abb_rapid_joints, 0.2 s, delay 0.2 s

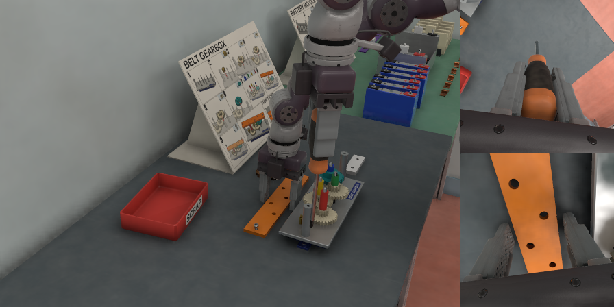R joints -30 72 19 55 0 34 -60, 487 56 862, 0 0 -100, -100 0 0, 60. L joints 33 -7 34 105 0 48 -1, 322 356 1181, 0 -1 -100, -53 85 0, 30. Torso joints 858. Base. Camera 127 1055 1541, 38 -79 -47, -90 -45 2
T_ROB_R: MoveAbsJ [-29.8,72.3,18.8,55.0,-0.1,33.5,-59.9], vmax, fine, tool0;
T_ROB_R: g_MoveTo 60.0;
T_ROB_L: MoveAbsJ [32.5,-6.5,34.4,104.7,0.2,47.6,-0.7], vmax, fine, tool0;
T_ROB_L: g_MoveTo 29.8;
Set_torso [858.1];
Set_base [0.0,0.0,0.0];

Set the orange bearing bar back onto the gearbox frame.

T_ROB_R: MoveAbsJ [-29.8,71.1,19.2,55.9,-0.1,33.3,-59.9], vmax, fine, tool0;
T_ROB_R: g_MoveTo 37.4;
T_ROB_L: MoveAbsJ [32.5,-6.6,34.4,104.8,0.2,47.7,-0.7], vmax, fine, tool0;
T_ROB_L: g_MoveTo 20.7;
Set_base [0.1,-0.1,0.0];
